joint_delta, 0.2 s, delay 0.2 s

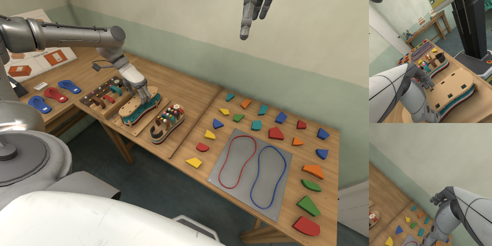R joints 111 35 -60 90 -102 101 -104, 545 69 437, 0 0 -100, 100 0 0, 104, tips 9 -10 133, 25 112 135, 7 113 135, -11 113 131. L joints 67 86 -81 95 138 -66 -92, 526 440 79, 0 -2 -100, 14 99 -2, 60, tips 11 -5 133, 26 -79 135, 7 -83 135, -11 -47 60. Torso joints 697. Base. Head 24 52. Camera 124 34 576, 56 25 -79, 41 -91 0

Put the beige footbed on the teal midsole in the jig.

R499500500501499500501500 L497487482499499522492485t501489500i500504499m500505499r500500500 T501 B500500500
